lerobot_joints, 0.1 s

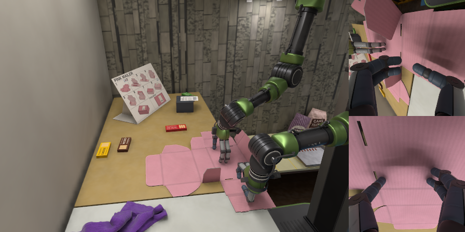R joints -27 10 71 -38 -92 -64, 508 -96 19, 9 2 -100, -8 100 1, 91, tips 0 -55 145, 12 57 146, -12 50 147. L joints 4 4 81 5 -82 -96, 495 136 48, 1 -70 -71, 5 71 -70, 20, tips 0 20 129, 12 -18 131, -12 -18 131. Torso joints 755. Base. Camera 809 766 643, -11 -90 -43, -99 14 -4
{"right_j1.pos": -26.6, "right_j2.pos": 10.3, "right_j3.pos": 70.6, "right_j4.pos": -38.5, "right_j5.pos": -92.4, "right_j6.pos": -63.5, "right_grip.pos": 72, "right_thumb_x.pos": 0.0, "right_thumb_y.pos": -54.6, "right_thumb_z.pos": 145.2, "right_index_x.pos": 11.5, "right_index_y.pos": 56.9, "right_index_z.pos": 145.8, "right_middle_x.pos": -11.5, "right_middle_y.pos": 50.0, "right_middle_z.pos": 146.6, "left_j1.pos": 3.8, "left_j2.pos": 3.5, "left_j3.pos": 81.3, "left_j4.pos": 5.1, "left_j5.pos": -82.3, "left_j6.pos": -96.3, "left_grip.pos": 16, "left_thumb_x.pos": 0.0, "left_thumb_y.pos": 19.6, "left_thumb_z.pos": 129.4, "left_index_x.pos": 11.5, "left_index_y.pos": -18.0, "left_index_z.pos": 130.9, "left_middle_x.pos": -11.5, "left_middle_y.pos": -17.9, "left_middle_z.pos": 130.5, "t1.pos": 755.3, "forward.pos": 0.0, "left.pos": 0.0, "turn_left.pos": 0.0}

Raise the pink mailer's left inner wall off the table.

{"right_j1.pos": -26.5, "right_j2.pos": 10.4, "right_j3.pos": 68.4, "right_j4.pos": -38.5, "right_j5.pos": -91.1, "right_j6.pos": -62.0, "right_grip.pos": 59, "right_thumb_x.pos": 0.0, "right_thumb_y.pos": -41.5, "right_thumb_z.pos": 146.1, "right_index_x.pos": 11.5, "right_index_y.pos": 30.9, "right_index_z.pos": 146.8, "right_middle_x.pos": -11.5, "right_middle_y.pos": 50.4, "right_middle_z.pos": 146.3, "left_j1.pos": 4.9, "left_j2.pos": 4.2, "left_j3.pos": 81.2, "left_j4.pos": 5.0, "left_j5.pos": -83.3, "left_j6.pos": -97.3, "left_grip.pos": 16, "left_thumb_x.pos": 0.0, "left_thumb_y.pos": 18.8, "left_thumb_z.pos": 129.4, "left_index_x.pos": 11.5, "left_index_y.pos": -18.8, "left_index_z.pos": 131.2, "left_middle_x.pos": -11.5, "left_middle_y.pos": -19.0, "left_middle_z.pos": 131.2, "t1.pos": 754.3, "forward.pos": 0.1, "left.pos": -0.1, "turn_left.pos": 0.0}
